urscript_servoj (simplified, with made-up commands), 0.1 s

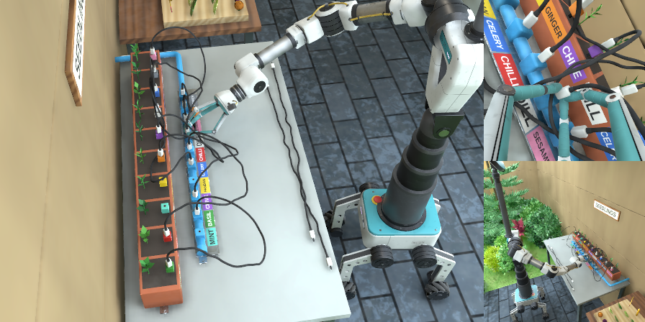R joints 60 30 -76 60 -111 5 -118, 837 -25 862, 80 48 -36, 59 -69 41, 10, tips 0 -10 196, -7 9 193, -11 6 197. Torso joints 361. Base. Camera 653 1244 2294, 0 -62 -78, -100 0 0
servoj([1.0470, 0.5176, -1.3270, 1.0543, -1.9327, 0.0934, -2.0668])
rq_move(240)
set_thumb([0.000, -0.010, 0.196])
set_index([-0.007, 0.009, 0.193])
set_middle([-0.011, 0.006, 0.197])
set_torso([0.361])
set_base([0.000, 0.000, 0.0000])

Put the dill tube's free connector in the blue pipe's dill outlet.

servoj([1.0303, 0.5179, -1.2693, 1.0742, -1.9854, 0.1409, -2.0543])
rq_move(166)
set_thumb([0.000, 0.027, 0.179])
set_index([-0.035, -0.020, 0.171])
set_middle([0.036, -0.021, 0.168])
set_base([0.000, 0.000, -0.0001])
